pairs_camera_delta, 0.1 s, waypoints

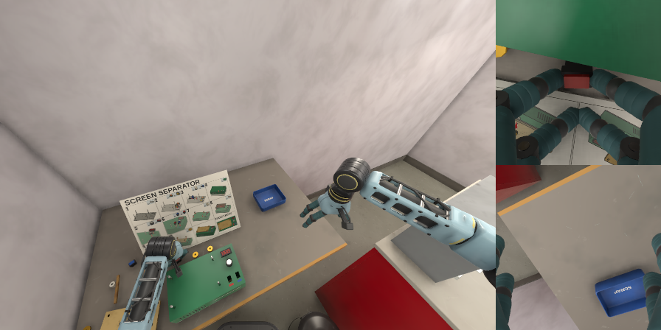R 257 185 561, 0 73 68, -100 0 0, 112, tips 19 -66 131, 19 66 131, -19 66 131, -19 -66 131. L -304 380 692, -17 56 81, -79 43 -45, 18, tips 19 16 130, 19 -18 131, -19 -4 131, -19 6 131. Base. Head 0 43. Camera 785, 0 -73 -68

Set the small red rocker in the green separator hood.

R: position x=+0 y=+0 z=+0 rotation rx=-0.2 ry=+0.0 rz=+0.0 thumb thumb_x=+0 thumb_y=+0 thumb_z=+0 index index_x=+0 index_y=+0 index_z=+0 middle middle_x=+0 middle_y=+0 middle_z=+0 ring ring_x=+0 ring_y=+0 ring_z=+0 | L: position x=-1 y=-30 z=-22 rotation rx=-0.2 ry=+0.4 rz=+0.4 grip=-15 thumb thumb_x=+0 thumb_y=-15 thumb_z=-6 index index_x=+0 index_y=+24 index_z=-12 middle middle_x=+0 middle_y=+25 middle_z=-16 ring ring_x=+0 ring_y=-26 ring_z=-15 | base forward=+0 left=+0 turn_left=+0.0 | head pan=-0.2 tilt=-0.2
